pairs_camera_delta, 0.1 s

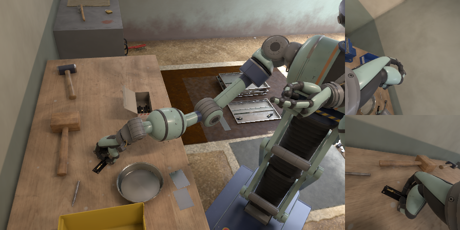R -258 179 1016, -20 84 50, -88 -37 28, 0, tips 18 35 106, 20 56 108, 6 43 70, -10 40 62. L 243 -68 623, -91 -39 12, 38 -70 61, 0, tips 33 -78 94, 29 -110 121, 5 -40 64, -10 -38 59. Camera 834, 6 -73 -68

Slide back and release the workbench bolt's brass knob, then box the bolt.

R: position x=+29 y=-10 z=+16 rotation rx=+4.1 ry=-8.4 rz=-9.8 thumb thumb_x=+1 thumb_y=+9 thumb_z=-4 index index_x=+1 index_y=-8 index_z=-4 middle middle_x=+0 middle_y=+0 middle_z=-3 ring ring_x=+0 ring_y=+0 ring_z=-3 | L: position x=+0 y=+0 z=+2 rotation rx=-0.1 ry=+0.0 rz=+0.0 thumb thumb_x=+0 thumb_y=+0 thumb_z=+0 index index_x=+0 index_y=+0 index_z=+0 middle middle_x=+0 middle_y=+0 middle_z=+0 ring ring_x=+0 ring_y=+1 ring_z=+0
